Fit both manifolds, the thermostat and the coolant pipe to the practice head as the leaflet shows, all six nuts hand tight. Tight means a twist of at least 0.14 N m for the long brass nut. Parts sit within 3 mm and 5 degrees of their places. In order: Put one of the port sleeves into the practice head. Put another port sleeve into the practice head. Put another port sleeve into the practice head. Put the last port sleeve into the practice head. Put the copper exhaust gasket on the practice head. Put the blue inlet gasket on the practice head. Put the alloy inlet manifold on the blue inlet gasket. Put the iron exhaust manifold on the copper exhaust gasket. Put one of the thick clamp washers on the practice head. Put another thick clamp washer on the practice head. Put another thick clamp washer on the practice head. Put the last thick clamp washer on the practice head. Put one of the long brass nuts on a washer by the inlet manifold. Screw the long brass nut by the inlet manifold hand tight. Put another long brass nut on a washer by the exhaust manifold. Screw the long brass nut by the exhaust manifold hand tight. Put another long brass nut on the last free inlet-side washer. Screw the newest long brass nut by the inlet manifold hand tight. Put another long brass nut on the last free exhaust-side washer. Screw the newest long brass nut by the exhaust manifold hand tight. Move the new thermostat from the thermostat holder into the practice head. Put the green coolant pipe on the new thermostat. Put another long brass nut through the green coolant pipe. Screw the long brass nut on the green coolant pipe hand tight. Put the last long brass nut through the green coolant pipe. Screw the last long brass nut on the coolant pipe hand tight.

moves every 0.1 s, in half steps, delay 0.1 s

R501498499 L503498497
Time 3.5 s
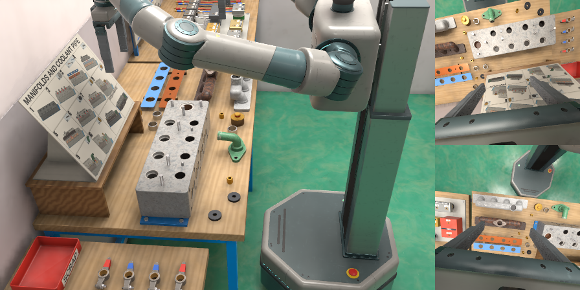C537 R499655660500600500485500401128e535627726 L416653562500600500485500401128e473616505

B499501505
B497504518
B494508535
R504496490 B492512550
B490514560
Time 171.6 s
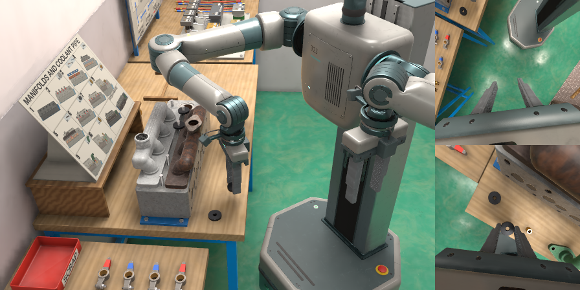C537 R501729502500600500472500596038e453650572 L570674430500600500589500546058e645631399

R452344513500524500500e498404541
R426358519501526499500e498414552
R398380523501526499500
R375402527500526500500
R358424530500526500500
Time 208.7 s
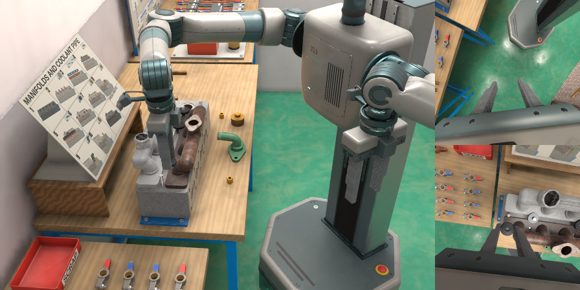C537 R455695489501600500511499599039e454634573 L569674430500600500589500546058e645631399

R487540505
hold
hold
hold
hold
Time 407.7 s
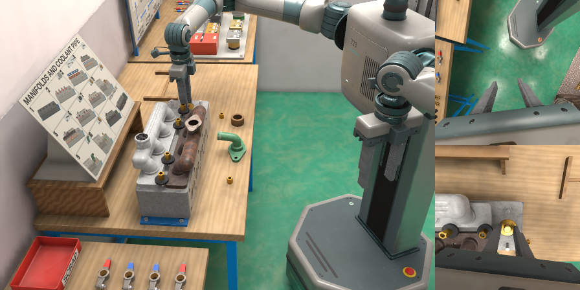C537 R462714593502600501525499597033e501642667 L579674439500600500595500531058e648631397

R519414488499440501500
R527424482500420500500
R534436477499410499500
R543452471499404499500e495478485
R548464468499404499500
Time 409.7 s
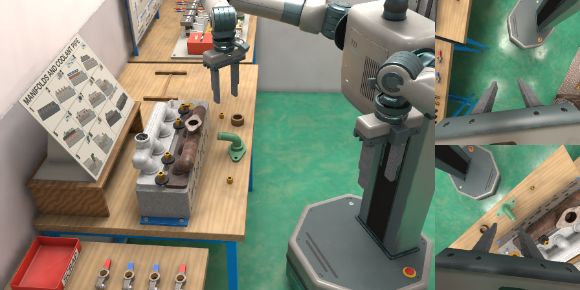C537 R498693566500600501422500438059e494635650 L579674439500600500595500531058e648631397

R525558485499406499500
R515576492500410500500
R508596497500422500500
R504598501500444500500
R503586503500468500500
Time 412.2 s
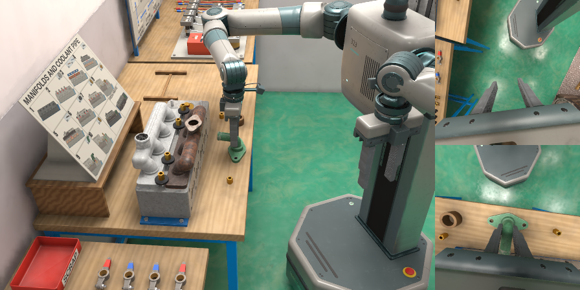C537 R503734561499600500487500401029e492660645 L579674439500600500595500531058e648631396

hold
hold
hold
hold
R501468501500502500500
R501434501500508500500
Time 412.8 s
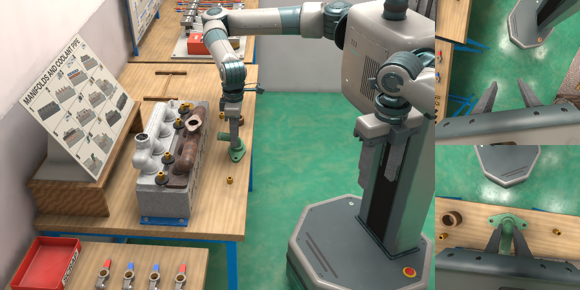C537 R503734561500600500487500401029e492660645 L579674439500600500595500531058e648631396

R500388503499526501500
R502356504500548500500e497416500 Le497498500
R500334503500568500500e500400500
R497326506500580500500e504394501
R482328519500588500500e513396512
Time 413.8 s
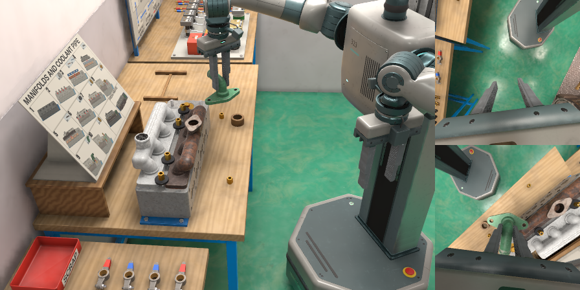C537 R491682571500600500413500451029e496631653 L579674439500600500595500531058e648631397

R369506614500590503500
R372522611500584503500
R395550591501564501500e517526540
R425578567501542501500
R456584539
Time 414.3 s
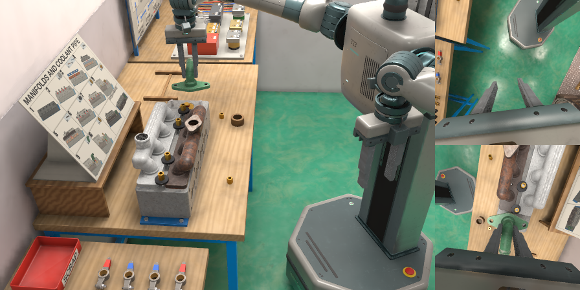C537 R466686592501600499400501506029e502634667 L579674440500600500595500531058e648631397

R481572518
R495546506
hold
hold
hold
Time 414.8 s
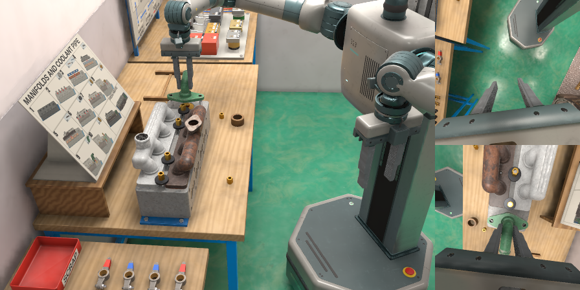C537 R462698595500600500401500512029e503640669 L579674440500600500595500531058e648631397

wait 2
R503498500500502500500
R503500500
R503502500
R501506501
R501508501
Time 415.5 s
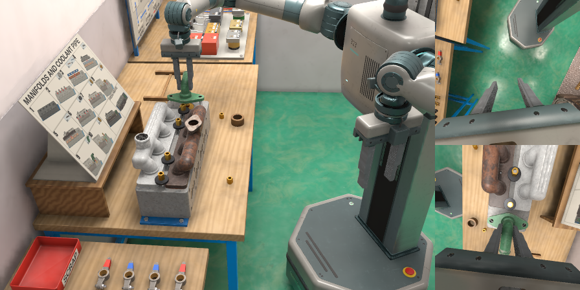C537 R462698595500600500401500513029e503640669 L579674439500600500595500531058e648631396

R501510501
R501510501
R501510501
R501510501
R501510501
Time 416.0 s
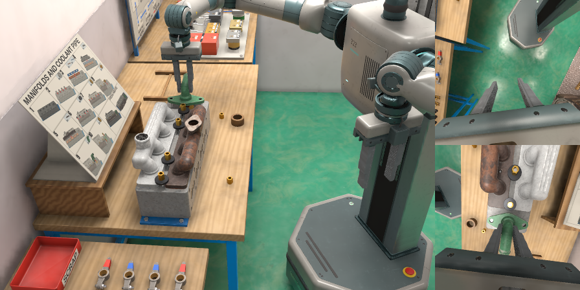C537 R462701595500600500401500513029e503641669 L579674440500600500595500531058e648631396

R503510500
R503510500
R501508501
R501508501
R501510501
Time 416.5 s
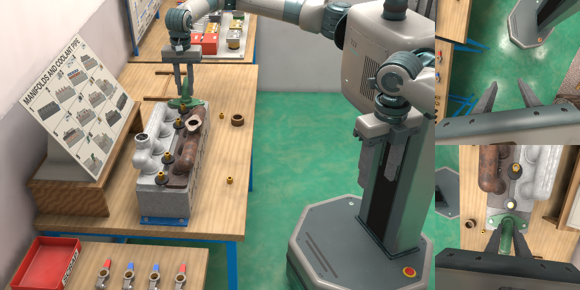C537 R462704595500600500401500513029e503643670 L579674439500600500595500531058e648631396

R501510501
hold
hold
hold
R503500500499500501515
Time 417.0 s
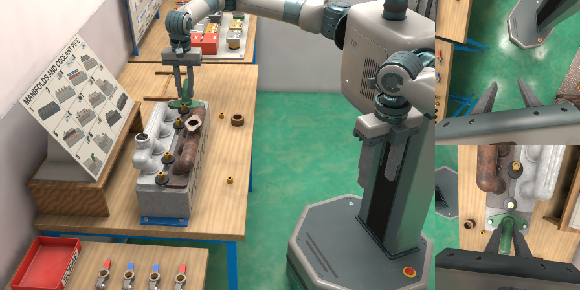C537 R462706595500600500401500513029e503643670 L579674439500600500595500531058e648631396

hold
hold
R501500501500500500500
R501494501
R501466501
R503428500
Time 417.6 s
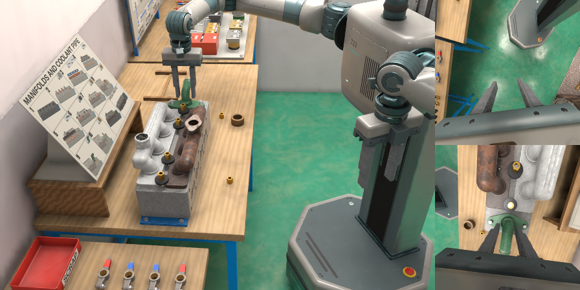C537 R462706595500600500401500513044e503644670 L579674439500600500595500531058e648631396

R505384494500494500500e496444483
R512356484500486500500
R525350455500472500500
R541366426500458500500
R556412391501448501500
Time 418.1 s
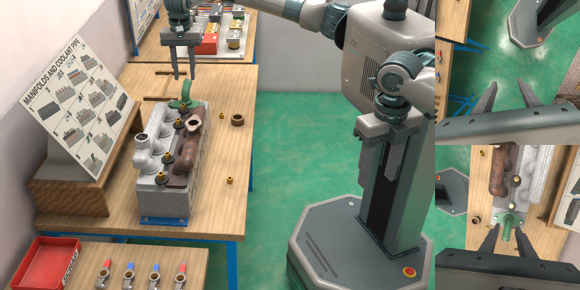C537 R464684592500600499400500506044e502634667 L579674440500600500595500531058e648631396

R568462367501444501496
R574508354501444499500e458488389
R575538349501444499500e459500384
R575554352499444499500
R577560354499444499500
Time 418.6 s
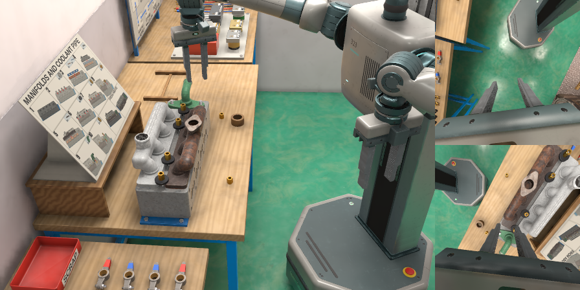C537 R476676566499600500405500468040e495627647 L579674439500600500595500531058e648631397

R576562355499444499500
R574564354497444500500
R570578361497442500500
R564594374497444500500
R549622404500446500500e491570406
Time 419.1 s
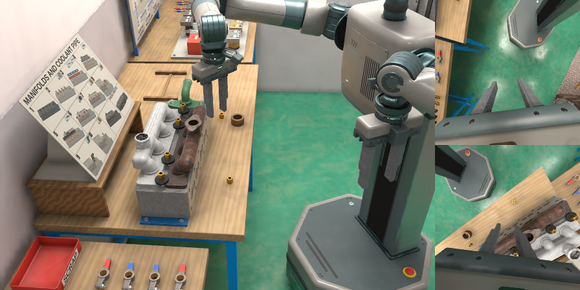C537 R491690535500600500426500433040e489633620 L579674439500600500595500531058e648631397

R535644435500450500500e495584428
R521656465497462500500e496594463
R511656485497476500500e498596487
R504628498497488500500
R502596504
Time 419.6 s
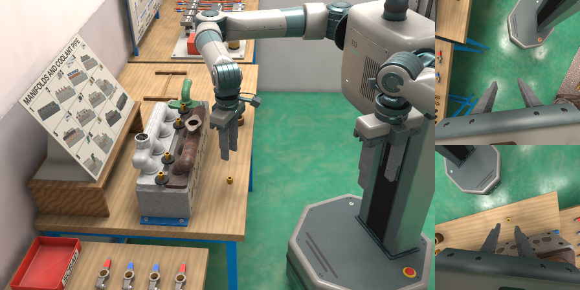C537 R498718521500600500450500413040e488649605 L579674439500600500595500531058e648631397

R500554503
hold
hold
hold
hold
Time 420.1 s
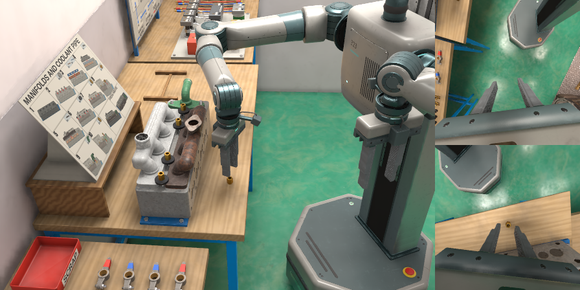C537 R498731521500600500452500412040e488657605 L579674439500600500595500531058e648631397

hold
hold
R501506501500482500500
R500512500500464500500
R499520499500446500500
R499524499500438500500
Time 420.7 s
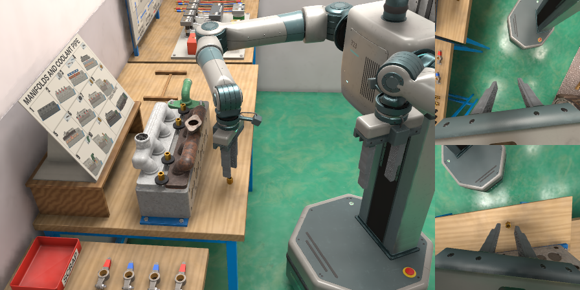C537 R498732521500600500463500407040e488657605 L579674439500600500595500531058e648631397

R499532499500442500500
R500536500500456500500
R500536500500472500500
R501532501
hold
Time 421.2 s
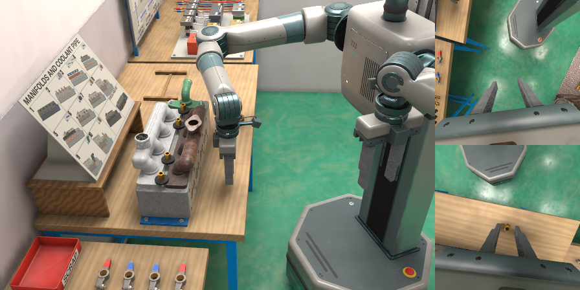C537 R498739520500600500495500400040e488661604 L579674439500600500595500531058e648631397

R501510501499500501460
hold
hold
R500500503500500500500
hold
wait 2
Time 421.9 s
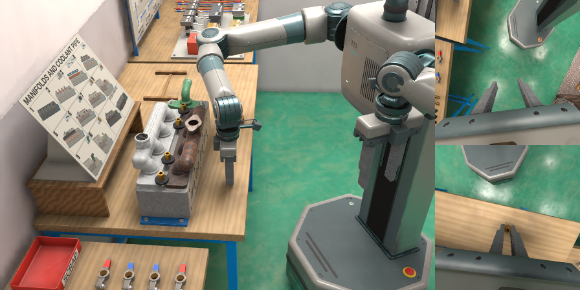C537 R498741520500600500496500400017e488662604 L579674439500600500595500531058e648631397

R502470504
R502436504500498500500
R500392503500494500500
R500364506500490500500
R494346513500484500500
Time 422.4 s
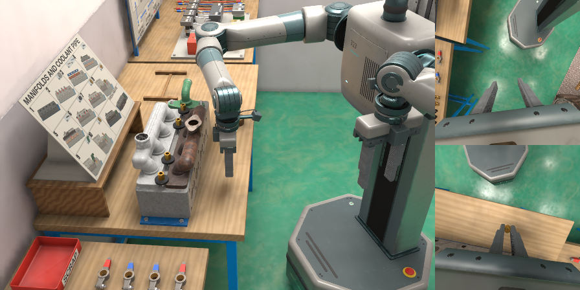C537 R498730521500600500498500400017e488658605 L579674439500600500595500531058e648631397

R487340526500480500500
R475344545501476499500e503406538
R465352562501474499500
R451370583501474499500
R438390600500474500500
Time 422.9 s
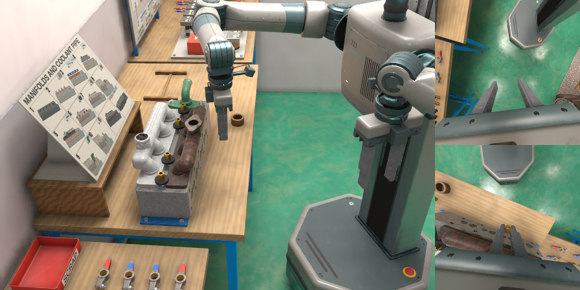C537 R493699528500600500513500401017e488639612 L579674439500600500595500531058e648631397

R426414617500474500500
R421436628500476500500
R416460637501476501500
R414474638501476501500e520500605
R413486640501474501500e523504599
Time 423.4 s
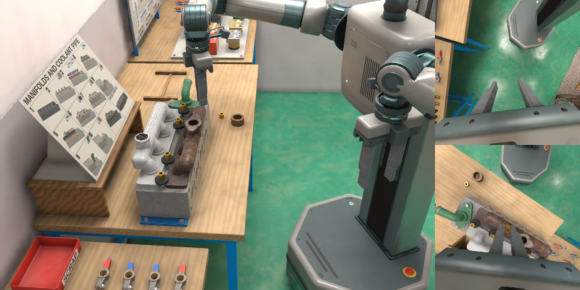C537 R477684552500600499531499405017e490633633 L579674439500600500595500531058e648631397

R412492641503474500500
R410496643501474501500
R412498641501476501500
R414512636501478501500
R424534625501482501500
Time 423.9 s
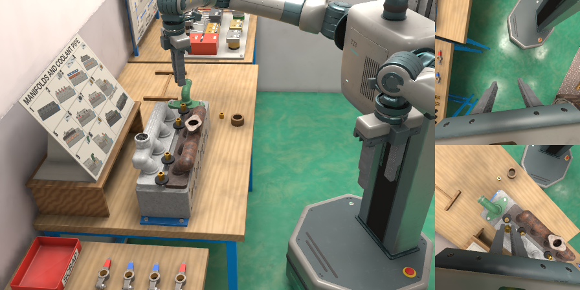C537 R458683581500600499547499412017e496635653 L579674439500600500595500531058e648631397

R446570589501488501500
R470598551501492501500
R488596522e503538514
R496576507
R501544501
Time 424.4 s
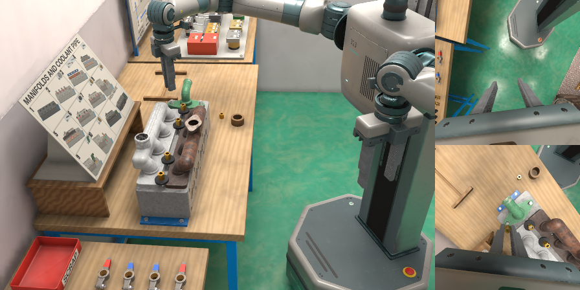C537 R449699595500600500554500416017e499643662 L579674440500600500595500531058e648631397

hold
hold
hold
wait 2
R501500501
R501502501
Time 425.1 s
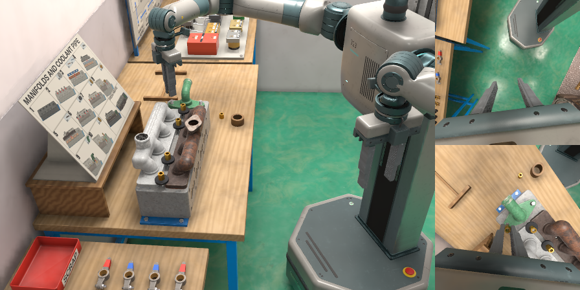C537 R449703595500600500554500416017e499644663 L579674439500600500595500531058e648631397

R501506501
R501508501
R501512501
R501512501
R501514501
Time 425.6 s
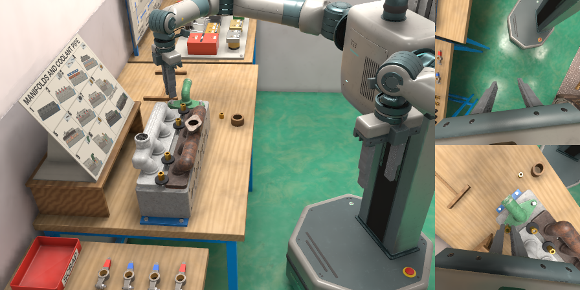C537 R449704595500600500554500416017e499645663 L579674439500600500595500531058e648631397

R501512501
R501514501
R501512501
R503512500
R501512501
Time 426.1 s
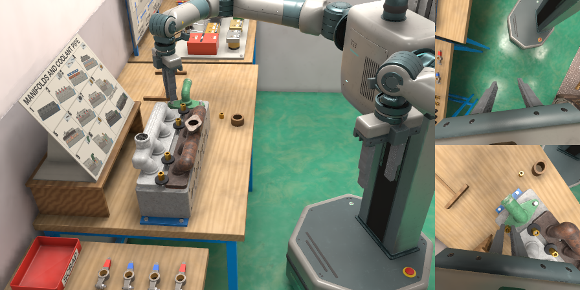C537 R449707595500600500554500416017e499647663 L579674439500600500595500531058e648631397

hold
R501504501
hold
hold
R501500501500546500500
R501500501500594500500
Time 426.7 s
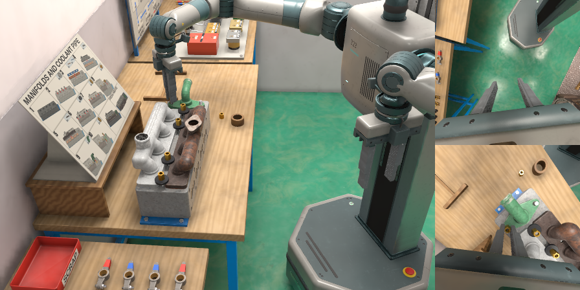C537 R449709595500600500554500416017e499647663 L579674439500600500595500531058e648631397

R501500501500630500500
R501500501500642500500
R501500501500646500500e500500500
R501500501499648501500
R501500501499648501500
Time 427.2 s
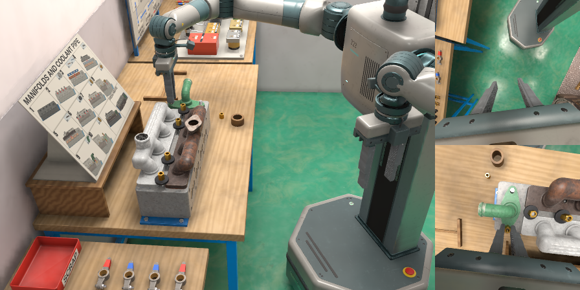C537 R449709595500600500476500403017e499648663 L579674439500600500595500531058e648631397

R501500501500648500500
R501500501500648500500e500496497
R501500501500648500500
R501500501500648500500
R501500501500646500500
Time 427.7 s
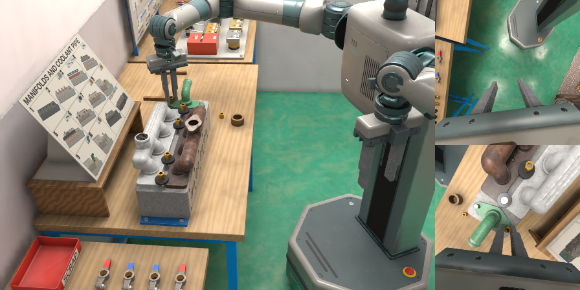C537 R449709595500600500404500473017e499647663 L579674439500600500595500531058e648631396

R501500501501646501500
R501500501501648501500
R501500501501648501500
R501500501500648500500e500498500
R501500501500648500500
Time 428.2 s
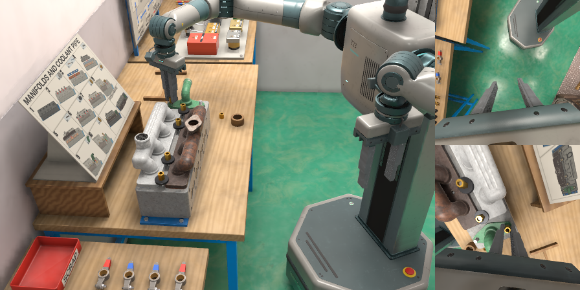C537 R449709595500600500429500570017e499648663 L579674439500600500595500531058e648631397

R501500501501648501500
R501500501501648501500
R501500501501648501500e498498496
R501500501500648500500
R501500501500648500500
